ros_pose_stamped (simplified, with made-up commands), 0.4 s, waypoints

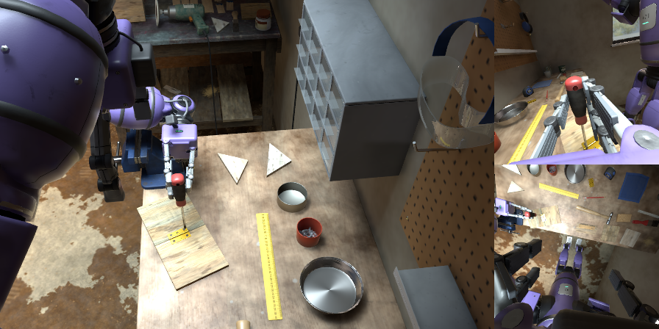R 416 5 623, 0 0 -100, 0 -100 0, 128. L 450 341 180, -4 -99 -10, -100 4 5, 30. Camera 526 -419 1042, 8 68 -73, 99 -11 0
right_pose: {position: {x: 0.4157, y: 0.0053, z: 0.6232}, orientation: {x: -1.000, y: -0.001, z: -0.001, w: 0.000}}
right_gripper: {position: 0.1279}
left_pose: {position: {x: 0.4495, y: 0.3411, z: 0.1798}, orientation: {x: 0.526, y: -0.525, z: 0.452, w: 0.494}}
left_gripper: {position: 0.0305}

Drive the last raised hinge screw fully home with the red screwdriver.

right_pose: {position: {x: 0.4135, y: 0.0050, z: 0.6234}, orientation: {x: -1.000, y: 0.000, z: -0.002, w: 0.000}}
left_pose: {position: {x: 0.4380, y: 0.3406, z: 0.1832}, orientation: {x: 0.648, y: -0.358, z: 0.571, w: 0.355}}
left_gripper: {position: 0.0004}
